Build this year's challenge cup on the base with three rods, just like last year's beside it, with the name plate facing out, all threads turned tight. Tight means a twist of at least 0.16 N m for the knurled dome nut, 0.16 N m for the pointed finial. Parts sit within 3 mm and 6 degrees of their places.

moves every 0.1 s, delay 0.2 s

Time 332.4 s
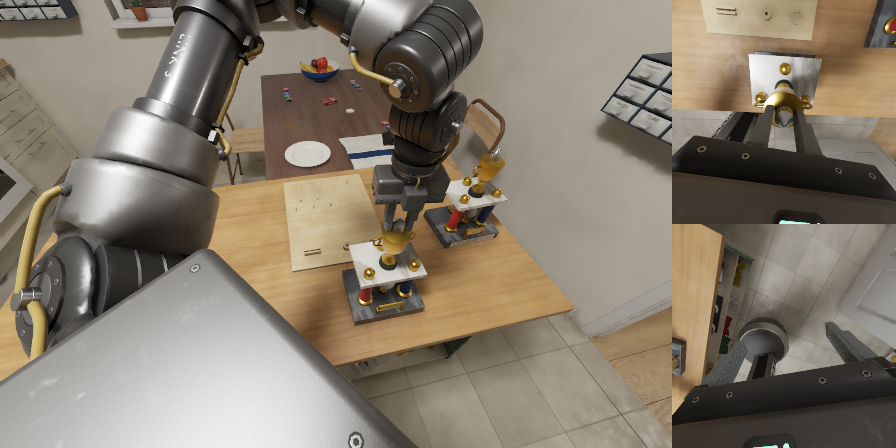C548 R644597263500600500576500435110e637512204 L529595332500600500593500536028e475504354 E541548

L499500500500433500500
L499500499499432500500e500503501
L500500500499433500500
L500499500500433500500
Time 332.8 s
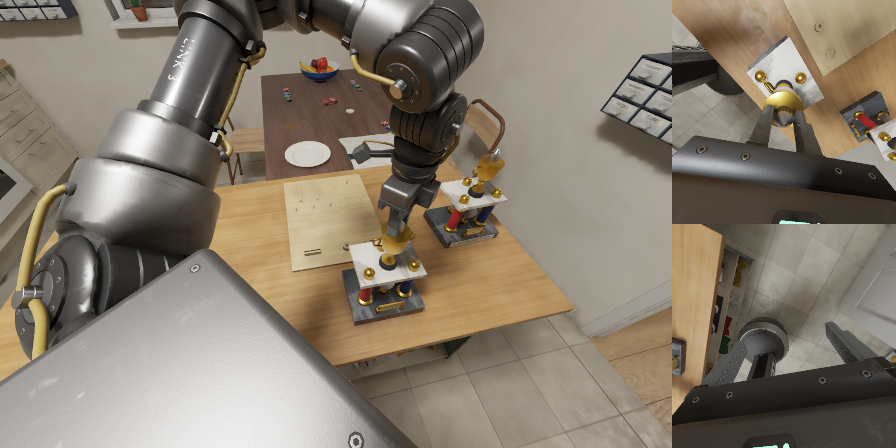C548 R644598263500600500576500435110e637512204 L529595332500600500541500591028e475505355 E541548

L500499500500433500500e500503502
L500500500500446500500
L499501500500470500500
hold
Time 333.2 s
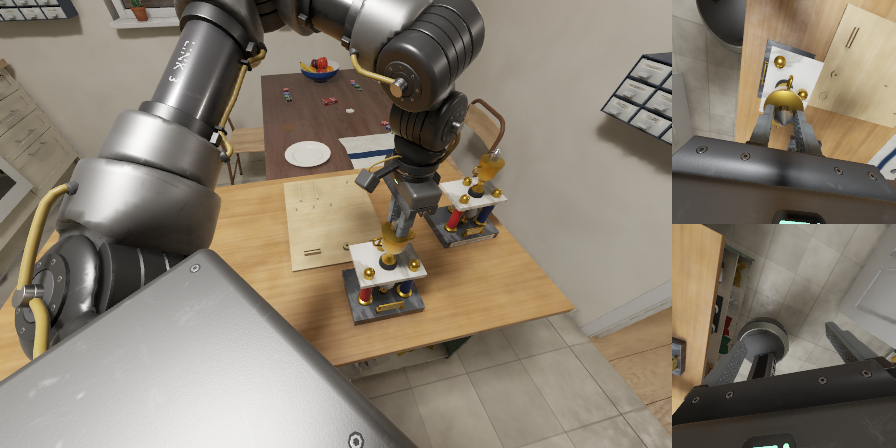C548 R644597263500600500576500435110e637512204 L529595332500600500454500589028e475506356 E541548

hold
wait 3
L501499499
hold
hold
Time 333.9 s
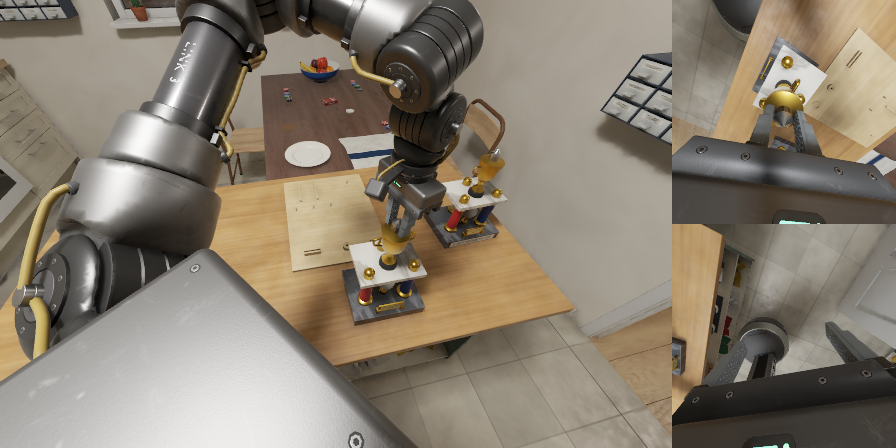C548 R644597263500600500576500435110e637512204 L529595332500600500451500587028e475507356 E541548

hold
L500500500500524500489
L499500500500549500500e499497498
L499500500500566500500
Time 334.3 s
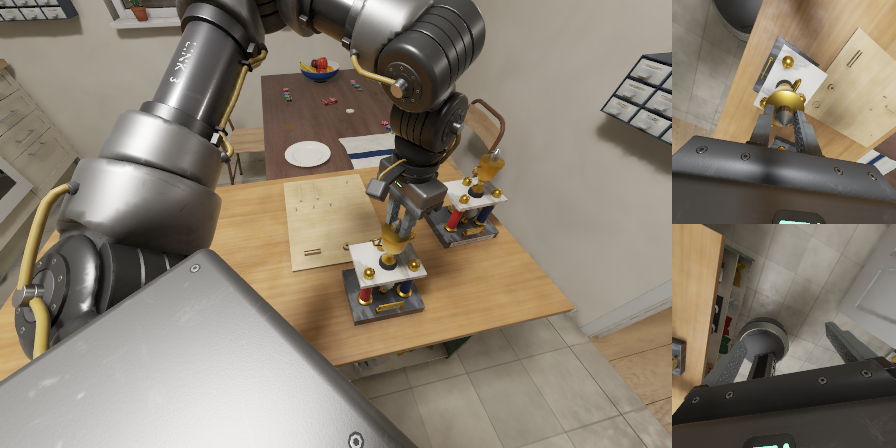C548 R644598263500600500576500435110e637512204 L529595332500600500458500591028e476506356 E541548

L500500500500568500500
L500500500500568500500e500496498
L500500500500567500494
L500500500500567500500
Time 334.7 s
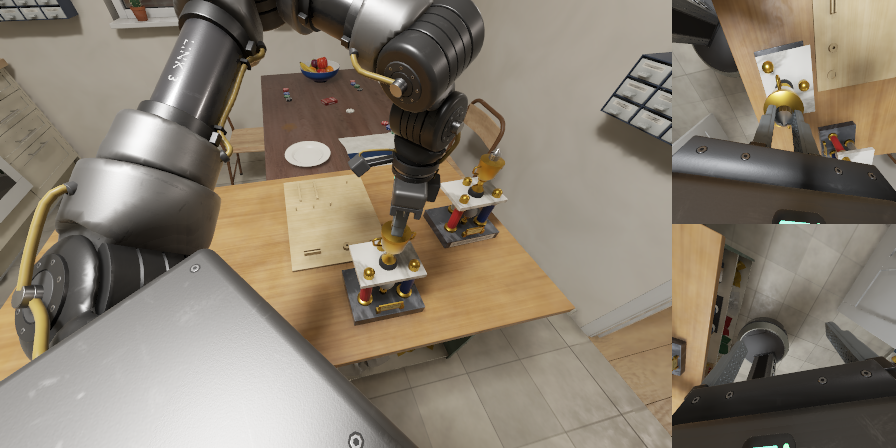C548 R644597263500600500576500435110e637512204 L529595332500600500544500590023e475505355 E541548

L500500500500568500500e500496497
L500500500500568500500
L500500500500567500500
L500500500500567500500e501496497
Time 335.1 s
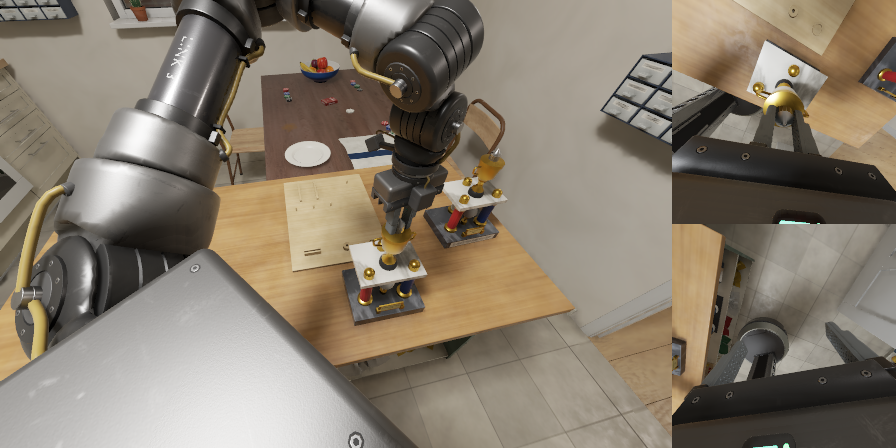C548 R644597263500600500576500435110e637512204 L529595332500600500597500522023e475504354 E541548

L500500500500567500500
L500500500500568500500
L500500500500568500500e500496497
L500500500500568499500
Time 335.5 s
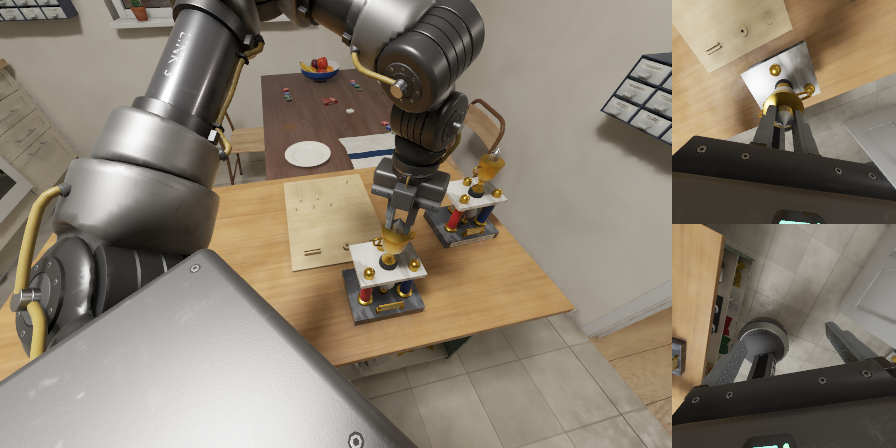C548 R644597263500600500576500435110e637512204 L529595332500600500571500430023e475503353 E541548

L500500500500567499500
L500500500500567500500e500496498
L500500500500568500500
L500500500500568500500e500494497
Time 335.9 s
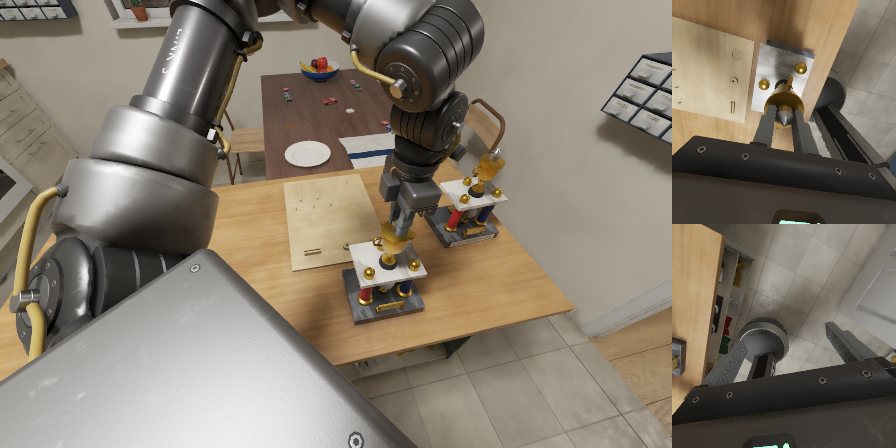C548 R644597263500600500576500435110e637512204 L529595332500600500501500400023e475501352 E541548

L500500500500568500500
L500500500500567500500
L500500500500567500500e499496497
L500500500500567500500
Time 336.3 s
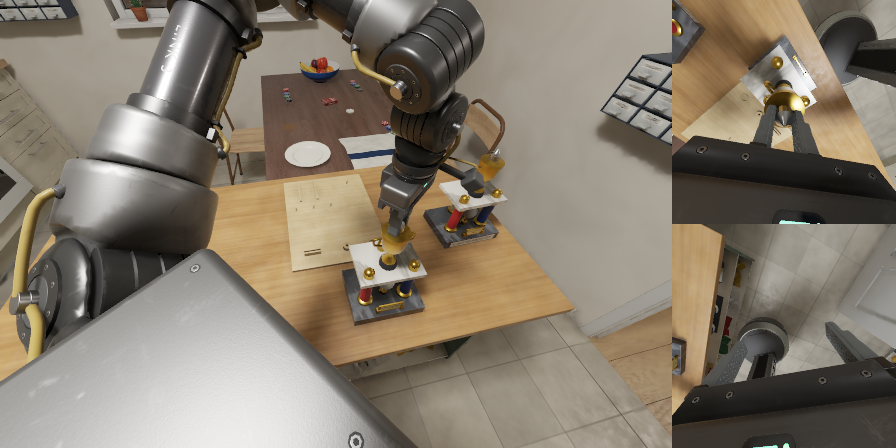C548 R644598263500600500576500435110e637512204 L529595332500600500415500447023e476500352 E541548

L500500500500559500510
L500500500500518500506e499498500
L499500500500471500500
L499499500500440500500
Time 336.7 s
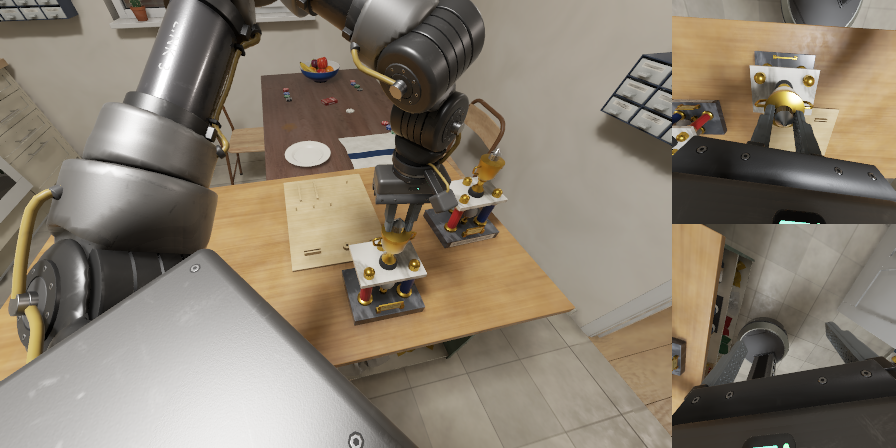C548 R644597263500600500576500435110e637512204 L529595332500600500400500501033e476499351 E541548

L500500500500433500500e499503503
L500500500500432500500
L500500500500433500500
L500500499500432500500e499503502
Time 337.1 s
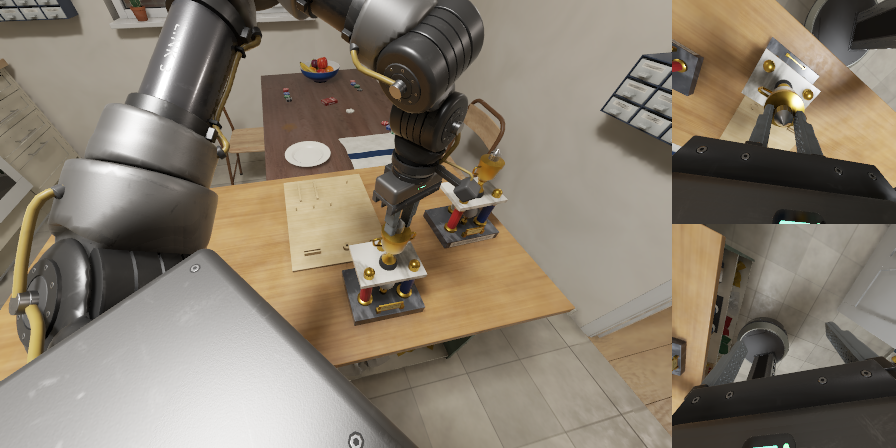C548 R644597263500600500576500435110e637512204 L529595332500600500431500427029e476500351 E541548

L500500500500432500500
L500500500500433500500
L500499500500432500500e499503503
L500500500500432500500
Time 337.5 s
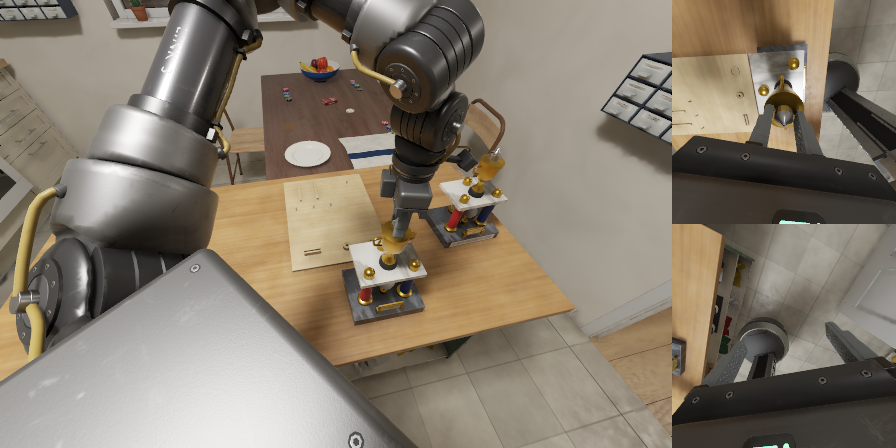C548 R644597263500600500576500435110e637512204 L529595332500600500525500403029e475501353 E541548

L500500500500433500500
L500500500500434500500e500503502
L500500500500433500500
L499500499500432500500
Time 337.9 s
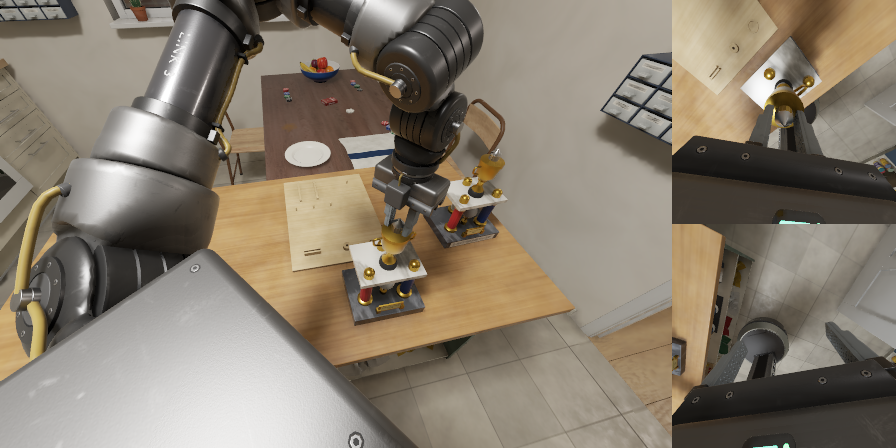C548 R644597263500600500576500435110e637512204 L529595332500600500586500449029e475503354 E541548

L499500499500432500500e501502501
L499500500500433501500
L500500500500433501500
L500500500499432500500e500504502
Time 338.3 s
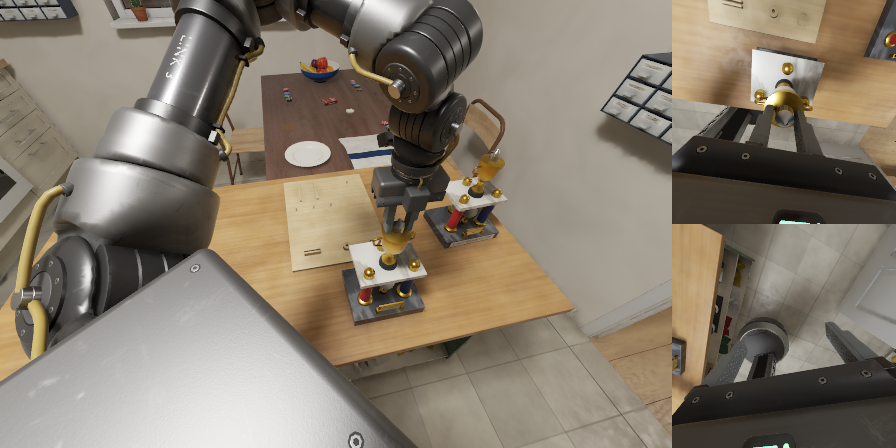C548 R644598263500600500576500435110e637512204 L529595332500600500589500546029e475504354 E541548

L500500500500432500500
L500500500500432500500
L500500500500433500500e501503501
L500500500500432500500
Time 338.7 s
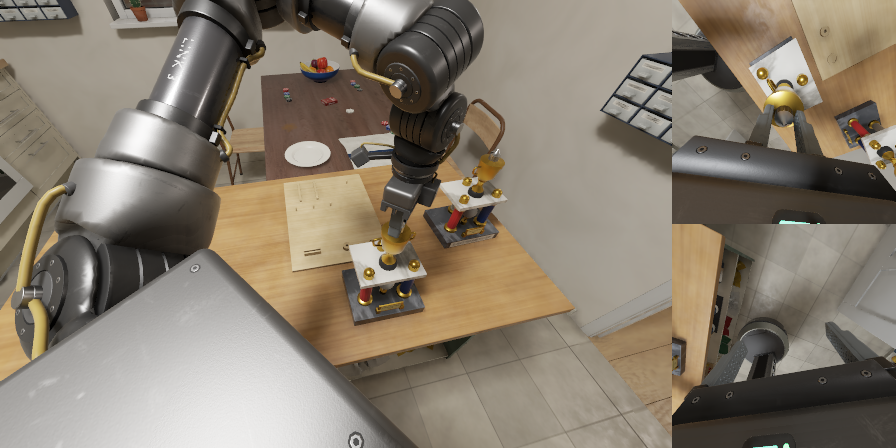C548 R644598263500600500576500435110e637512204 L529595332500600500520500598029e476506355 E541548

L500500500500437500500
L500500500500457500500
hold
L499499500500496500500
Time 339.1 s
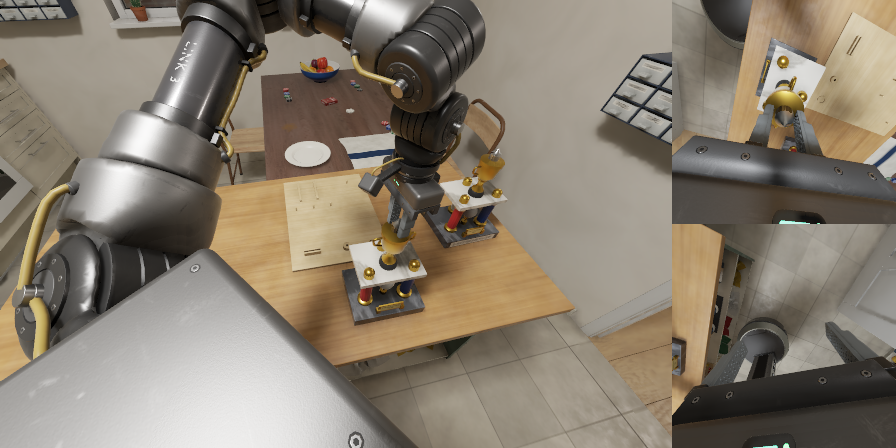C548 R644597263500600500576500435110e637512204 L529595332500600500452500587029e476507356 E541548

hold
hold
L500500500500525500488e500496498
L500500500500550500500
